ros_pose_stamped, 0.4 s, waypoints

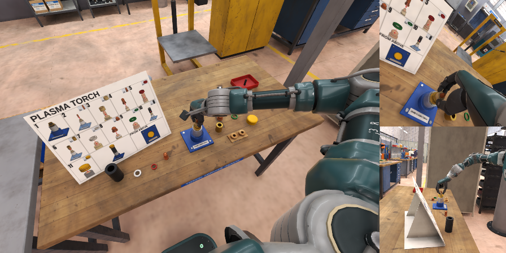R 502 -235 127, 0 -1 -100, 100 -1 0, 15, tips 14 32 125, 24 61 125, 7 62 125, -10 43 56, -22 42 51. Base. Head -24 53. Camera 121 -35 659, 55 -24 -80, -40 -92 0
pose: {position: {x: 0.5018, y: -0.2351, z: 0.1272}, orientation: {x: 0.711, y: 0.703, z: -0.002, w: 0.002}}
gripper: {position: 0.0149}
thumb: {thumb_x: 0.0145, thumb_y: 0.0317, thumb_z: 0.1247}
index: {index_x: 0.0240, index_y: 0.0612, index_z: 0.1251}
middle: {middle_x: 0.0069, middle_y: 0.0621, middle_z: 0.1254}
ring: {ring_x: -0.0099, ring_y: 0.0431, ring_z: 0.0557}
little: {little_x: -0.0218, little_y: 0.0421, little_z: 0.0512}
base: {forward: 0.0000, left: 0.0000, turn_left: 0.000}
head: {pan: -0.413, tilt: 0.918}

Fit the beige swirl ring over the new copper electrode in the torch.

pose: {position: {x: 0.5011, y: -0.2351, z: 0.1264}, orientation: {x: 0.708, y: 0.706, z: -0.004, w: -0.002}}
gripper: {position: 0.0196}
thumb: {thumb_x: 0.0144, thumb_y: 0.0289, thumb_z: 0.1249}
index: {index_x: 0.0240, index_y: 0.0637, index_z: 0.1256}
middle: {middle_x: 0.0070, middle_y: 0.0647, middle_z: 0.1257}
ring: {ring_x: -0.0101, ring_y: 0.0434, ring_z: 0.0555}
little: {little_x: -0.0213, little_y: 0.0417, little_z: 0.0515}
base: {forward: 0.0005, left: -0.0002, turn_left: 0.000}
